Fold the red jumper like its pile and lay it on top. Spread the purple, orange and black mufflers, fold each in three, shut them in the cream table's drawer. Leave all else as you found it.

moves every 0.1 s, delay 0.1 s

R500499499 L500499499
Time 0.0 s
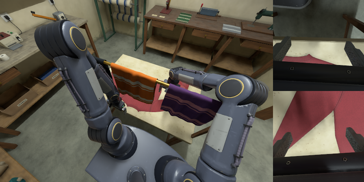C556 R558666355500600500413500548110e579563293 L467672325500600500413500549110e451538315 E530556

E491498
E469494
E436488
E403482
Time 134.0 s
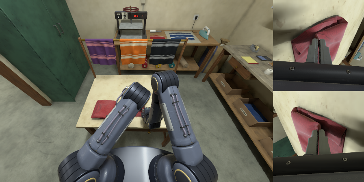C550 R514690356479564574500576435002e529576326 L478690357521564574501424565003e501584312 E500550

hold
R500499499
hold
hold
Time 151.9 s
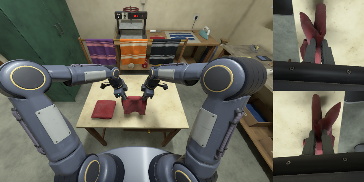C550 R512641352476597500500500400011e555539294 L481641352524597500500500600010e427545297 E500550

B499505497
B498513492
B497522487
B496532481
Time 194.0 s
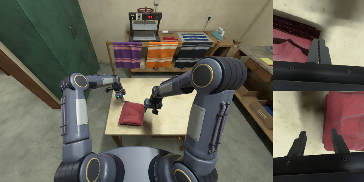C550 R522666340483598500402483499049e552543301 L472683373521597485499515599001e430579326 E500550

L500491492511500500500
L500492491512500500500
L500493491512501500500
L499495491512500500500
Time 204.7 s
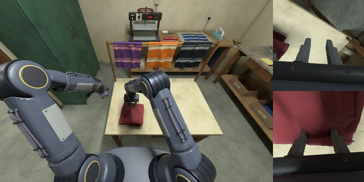C550 R490682364500600500400500499049e518567315 L441653372500591542449463578030e428544295 E500550

R505473500
R516467502
R528466504
R539469508
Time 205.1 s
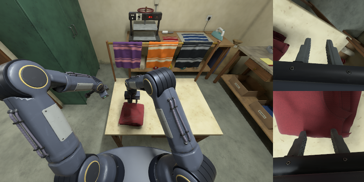C550 R495670365500600500400500499049e524558311 L442653372500591542449463578030e428544294 E500550

R544475509
R545481510
R540486510
R526492506
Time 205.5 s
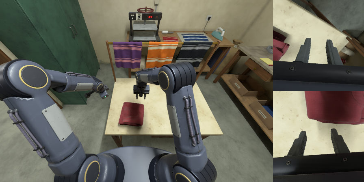C550 R512660369500600500400500499049e536553311 L441653372500591542449463578030e428544294 E500550

hold
hold
R500500499
hold
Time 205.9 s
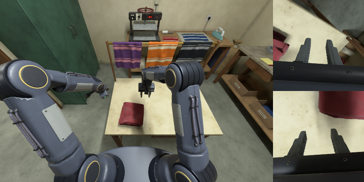C550 R517659370500600500400500499049e537553311 L441653372500591542449463578030e428544294 E500550

hold
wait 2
R501500500
hold
hold
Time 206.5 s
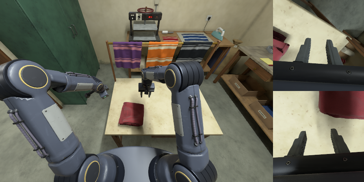C550 R517659371500600500400500499049e537553311 L441653372500591542449463578030e428544294 E500550

hold
R499492504504500500500 L502494503502498498500
R498484511508500500496 L503488508505495496500
R497476517512500500500 L504482513507492493500
R497472522515500500493 L506478517509490492500
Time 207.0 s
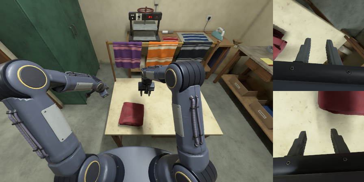C550 R516655374500600508400500499049e537550308 L442650375501588547444462574030e428543293 E500550

R497470524516500500500 L506476519510490491500
R497470525517500500497 L506475520510490491500
R497470525517500500500 L505475520509490492500
R497470524516500500496 L506475520509490492500
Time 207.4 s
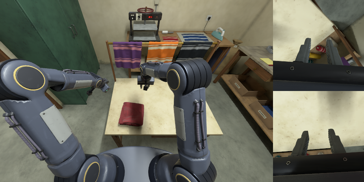C550 R515644384499596528400500499039e536547303 L444641383504582558431461560030e429541291 E500550

R497469524516500500500 L506474520510489491500
R497469524517500500497 L506473521511489491500
R497470524517500500500 L506474521510490492500
R498469524517500500500 L505473522510490492500
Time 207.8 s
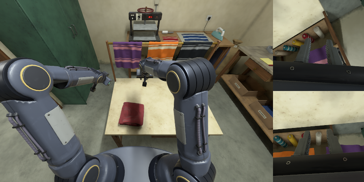C550 R513630396499585553400500499032e533543297 L446629393504571570416464541030e438539290 E500550

R498469524517500500500 L505473522510490491500
R498469523517500500500 L505472522510490491500
R498469523517500499500 L505471522511491491500
R498468522517500500497 L506470522512492491500
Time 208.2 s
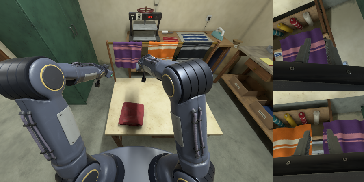C550 R512619405499572569400500499032e530543295 L448620401501561579408470525030e444538291 E500550

R498467520517500500500 L506469522512494491500
R498466519517500500500 L507467522512495491500
R498465520517500500500 L506465523513496490500
R498467520517501500500 L507464523514496490500
